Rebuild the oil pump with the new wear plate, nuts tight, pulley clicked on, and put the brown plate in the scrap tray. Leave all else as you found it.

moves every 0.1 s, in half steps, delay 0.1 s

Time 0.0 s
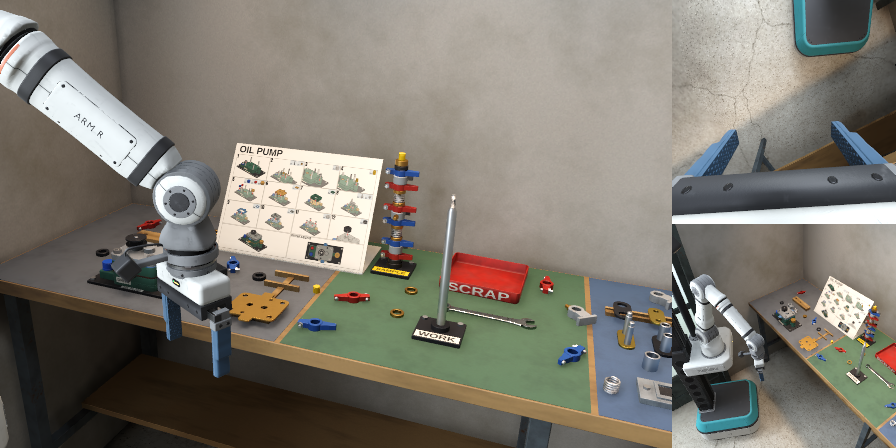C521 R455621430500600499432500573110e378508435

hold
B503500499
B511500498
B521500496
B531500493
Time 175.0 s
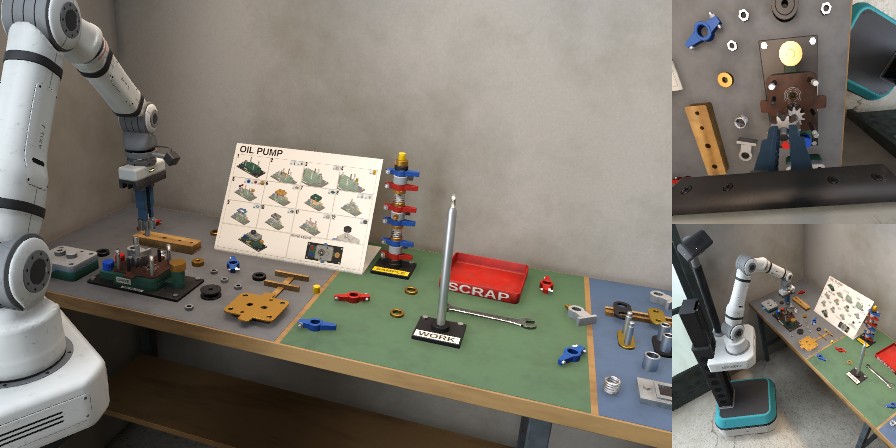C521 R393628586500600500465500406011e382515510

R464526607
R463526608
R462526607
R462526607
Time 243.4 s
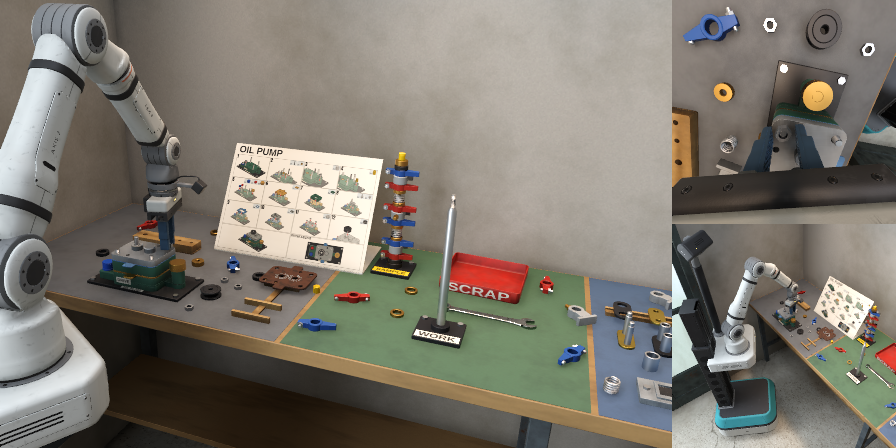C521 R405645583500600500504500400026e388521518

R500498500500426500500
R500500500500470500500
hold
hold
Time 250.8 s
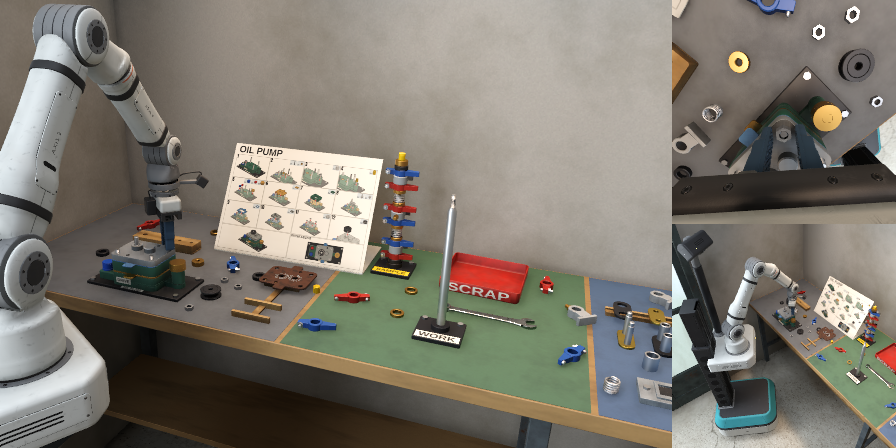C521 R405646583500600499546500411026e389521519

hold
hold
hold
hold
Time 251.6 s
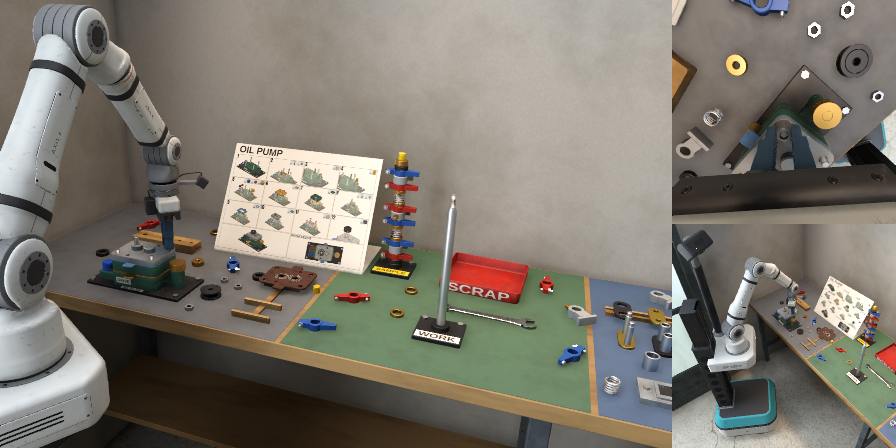C521 R405646583500600500534500406016e389521519

R500500497500622500500
R500500497500624500500
R500500497500624500500
R500500497499622502500
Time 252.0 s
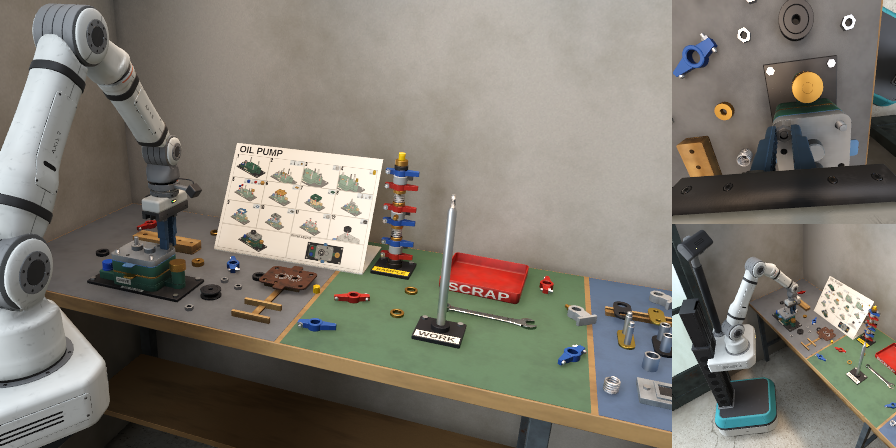C521 R405646583500600500452500412016e389521518

R500500497499622502500
R500500497499624502500
R500500497499624502500
R500500497499624502500
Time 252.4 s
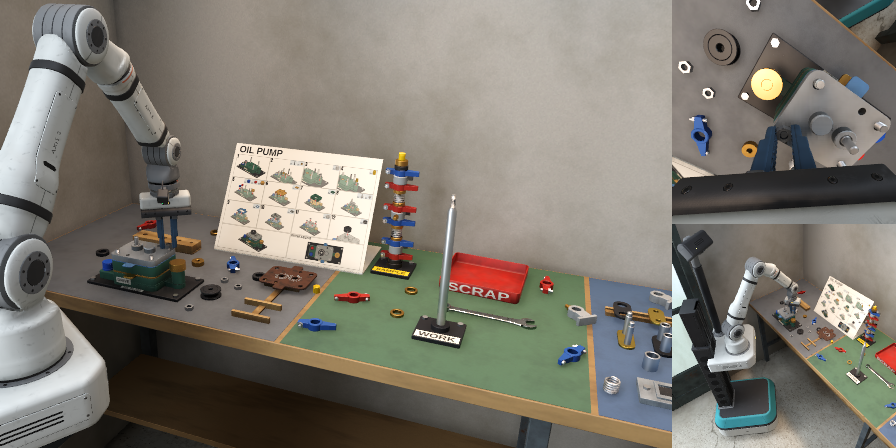C521 R405646583500600501402500480016e389521518

R498500496499624502500
R498500496499622502500
R498500496499622502500
R497500498499624502500
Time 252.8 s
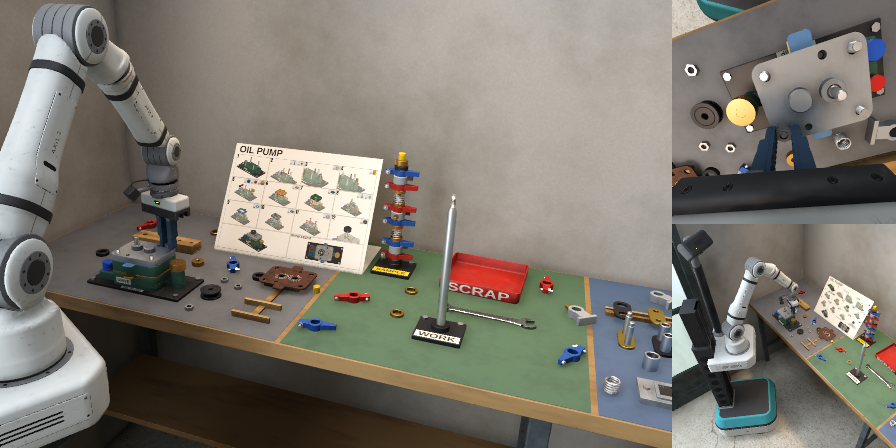C521 R406646583501600500422500562016e388521518

R497500498500624503500
R497500498500622503500
R497500498500622503500
R497500498500624503500
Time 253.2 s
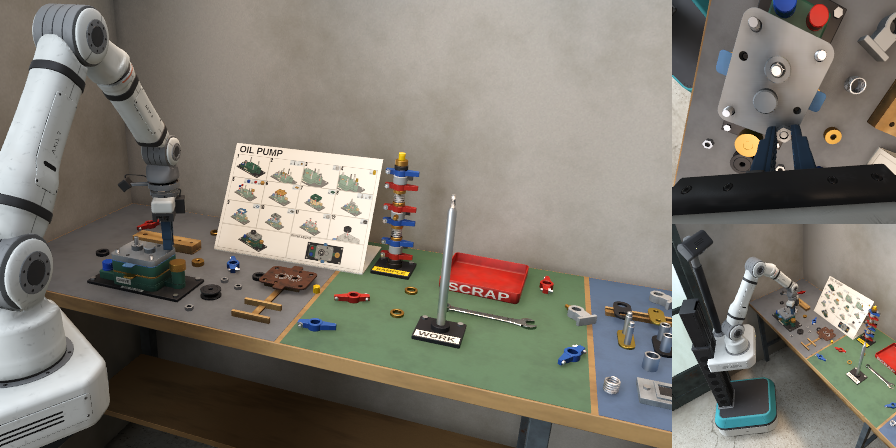C521 R406646583501600500497500600016e388521518

R497500498500624503500
R498500499500624503500
R498500499499624502500
R498500499499624502500
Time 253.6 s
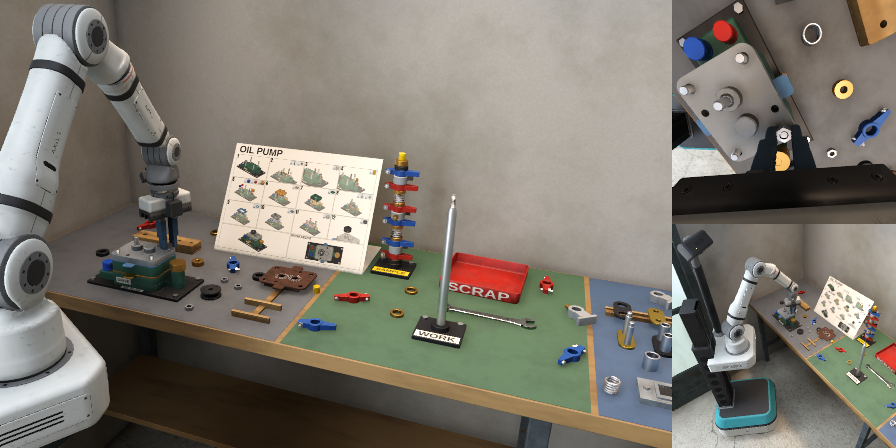C521 R406646583500600500575499566016e389521518

R498500499499614502500
R498500499499574502500
hold
hold
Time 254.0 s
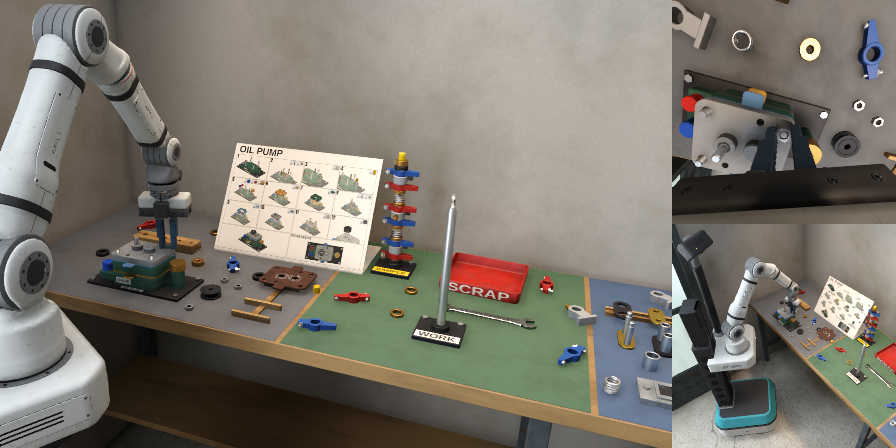C521 R405646583500600500600500498016e389521519

hold
R498498499500500500510
hold
hold
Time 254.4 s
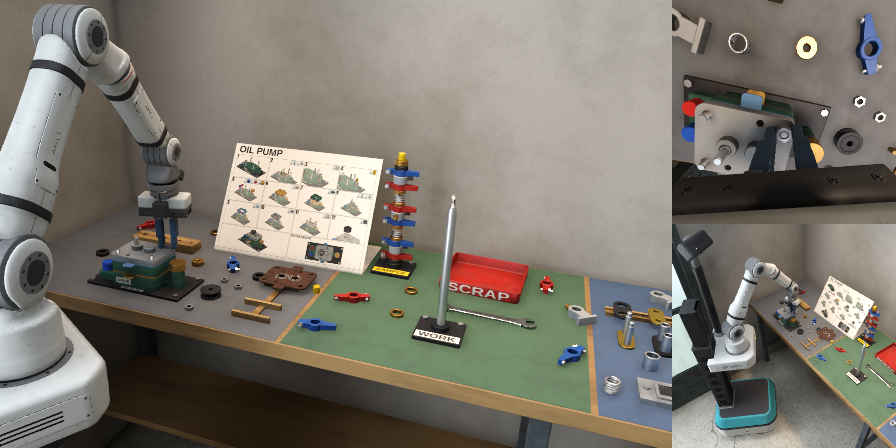C521 R405646583500600500600500496023e389521519

R500500500
R500500500500474500500
R500500500500428500500
R500500500500392500500
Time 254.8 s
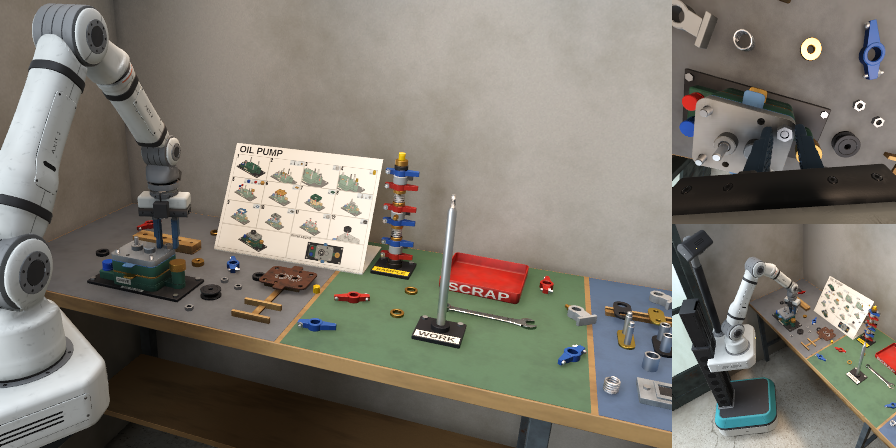C521 R405646583500600500600500508026e388521518

R500500500500380500500
R500500500502378501500
R500500500502378501500
R500500500500378500500
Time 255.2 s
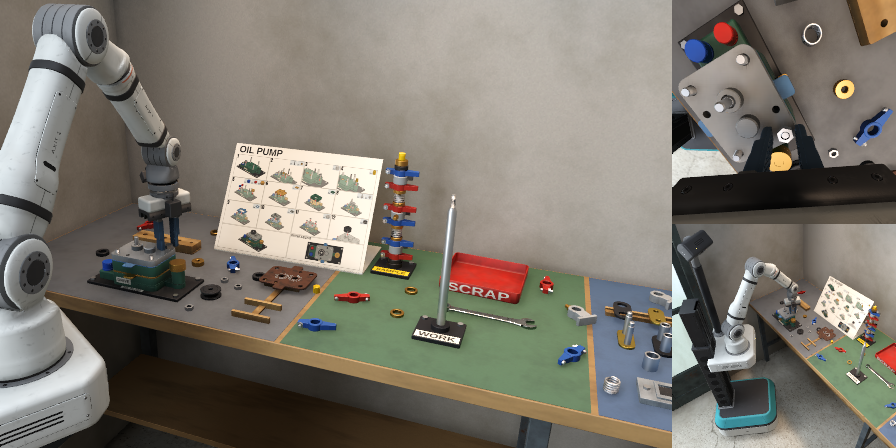C521 R405646583500600500560500580026e389521518

R500500500500376500500
R500498500500376500500
R500498500501378498500
R500500500501378498500
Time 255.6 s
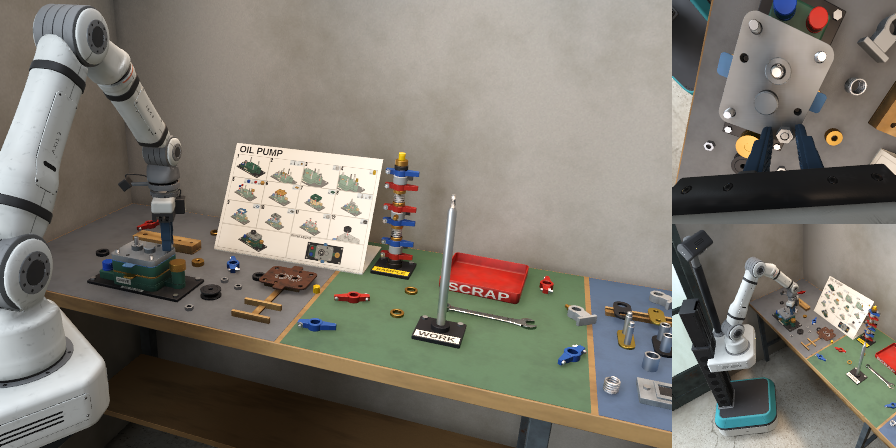C521 R405646583500600500477500597026e389521519

R500500500500378500500
R500500500500378500500
R500500500500378500500
R500500500500376500500
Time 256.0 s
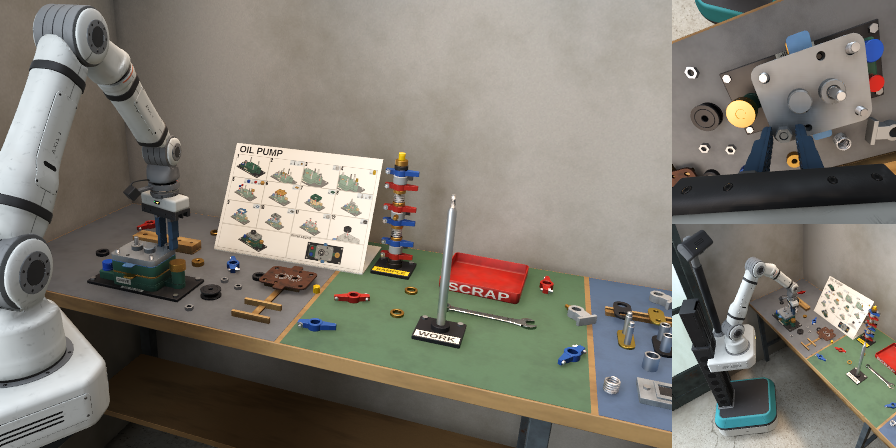C521 R405646583500600500411500545026e389521519

R500500500500376500500
R500500500503378500500
R498498499503378500500
R501498498500378500500
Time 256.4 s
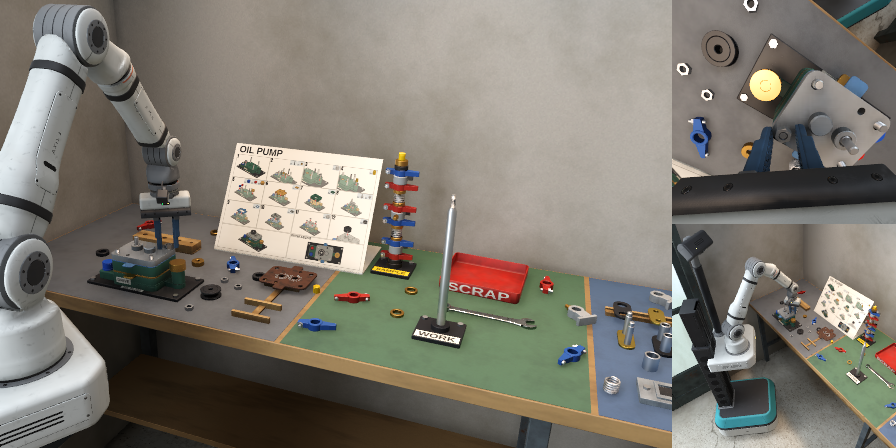C521 R405646583500600500408500460026e389521519

R500500500500378500500
R500500500501378498500
R500500500501378498500
R500500500501376498500
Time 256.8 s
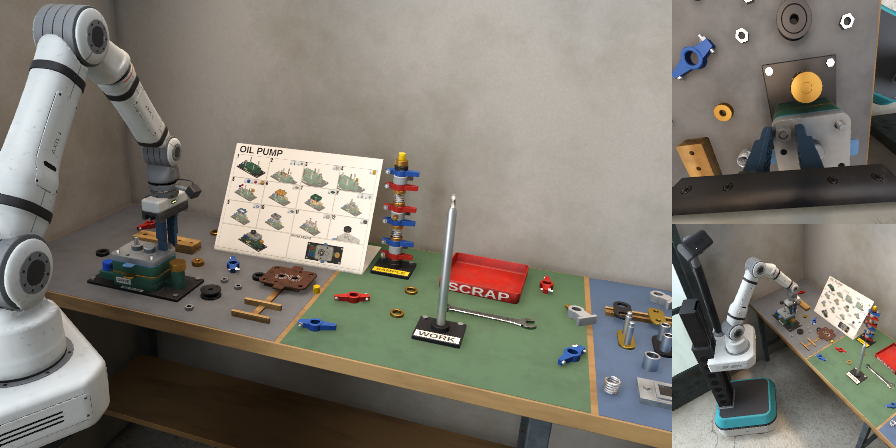C521 R405646583500600500471500404026e389521518

R500500500500376500500
R500500500500404500500
R500498500500450500500
hold
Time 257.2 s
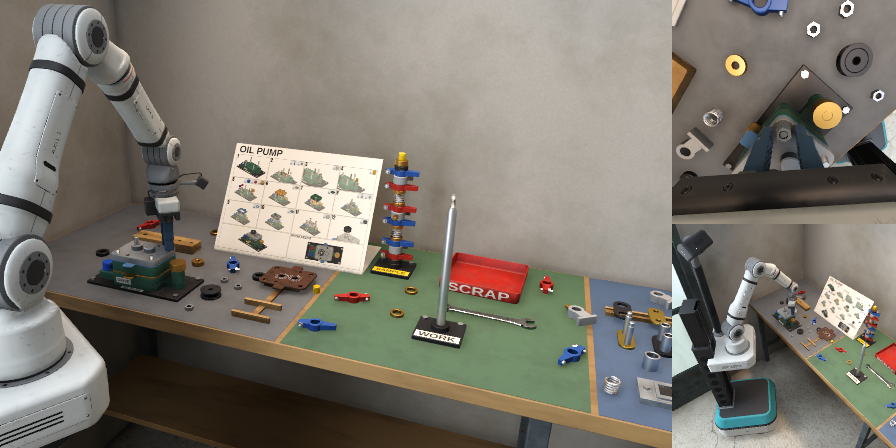C521 R405646583500600500544500410026e389521519

hold
hold
R500500500500502500474
hold
hold
